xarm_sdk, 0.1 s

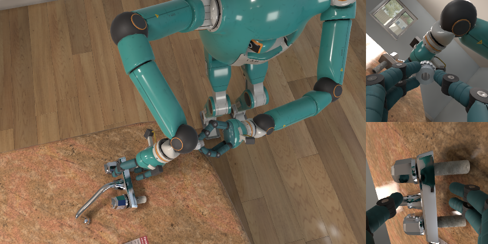R 487 -561 992, 1 -69 -72, -1 72 -69, 63, tips 0 -42 145, 12 38 147, -12 38 147. L 460 -335 1033, 16 -93 34, -74 11 66, 16, tips 0 17 145, 12 -16 146, -12 -16 146. Camera 752 -471 1895, -39 10 -92, 24 97 1
right.set_servo_cartesian([487.2, -560.5, 992.5, -136.1, 0.2, -179.1])
right.set_gripper_position(422)
right.move_thumb(0.0, -41.7, 145.4)
right.move_index(11.5, 37.9, 146.9)
right.move_middle(-11.5, 38.1, 146.6)
left.set_servo_cartesian([460.2, -335.0, 1033.1, 62.7, -42.2, 29.0])
left.set_gripper_position(106)
left.move_thumb(0.0, 16.8, 145.1)
left.move_index(11.5, -15.8, 145.7)
left.move_middle(-11.5, -16.3, 145.6)

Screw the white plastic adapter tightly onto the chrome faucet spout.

right.set_servo_cartesian([481.0, -553.7, 1021.7, -139.3, 2.6, -179.0])
right.set_gripper_position(481)
right.move_thumb(0.0, -44.5, 145.2)
right.move_index(11.5, 43.7, 146.4)
right.move_middle(-11.5, 43.7, 146.1)
left.set_servo_cartesian([460.1, -334.8, 1033.1, 62.8, -42.2, 29.0])
left.set_gripper_position(6)
left.move_thumb(0.0, 6.4, 141.4)
left.move_index(11.5, -6.8, 142.6)
left.move_middle(-11.5, -8.6, 143.2)
